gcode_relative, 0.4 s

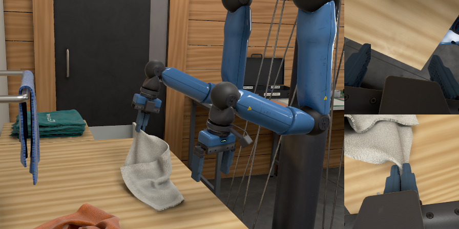R 433 -225 992, 23 -1 -97, 97 5 23, 6. L 341 209 981, 4 -15 -99, -96 -28 0, 94. Base. Camera 788 1136 1384, -32 -92 -23, -95 32 4

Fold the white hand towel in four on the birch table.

T1 G91 G1 X1.3 Y-11.8 Z5.8 A0.5 B-0.9 C-2.6 S0.0
T2 G91 G1 X0.0 Y0.0 Z0.0 A0.0 B0.0 C0.0 S93.2
